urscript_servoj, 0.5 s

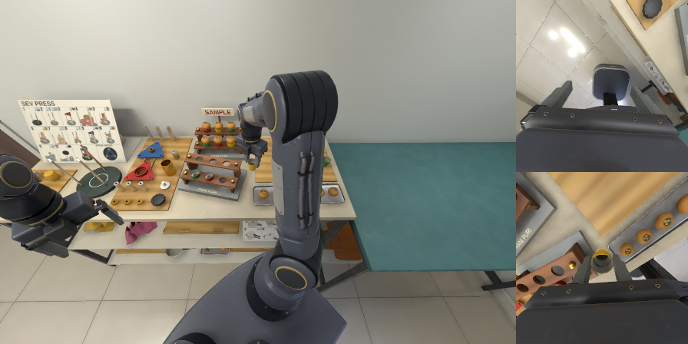R joints -23 22 -50 99 -2 58 53, 423 -363 149, 0 0 -100, -97 -24 0, 40. L joints -22 16 -2 96 -19 76 26, 420 148 250, 0 0 -100, 0 -100 0, 110. Torso joints 538. Base. Head -41 50. Camera 31 -51 687, 48 -42 -77, -66 -75 0
servoj([-0.4025, 0.3917, -0.8729, 1.7321, -0.0274, 1.0064, 0.9289]) # right
rq_move(163) # right
servoj([-0.3873, 0.2757, -0.0372, 1.6692, -0.3277, 1.3349, 0.4505]) # left
rq_move(0) # left
set_torso([0.538])
set_base([0.000, 0.000, 0.0000])
set_head([-0.7158, 0.8741])

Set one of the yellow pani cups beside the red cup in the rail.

servoj([-0.5602, 0.5473, -0.8213, 1.6149, 0.0542, 1.0727, 1.2533]) # right
rq_move(168) # right
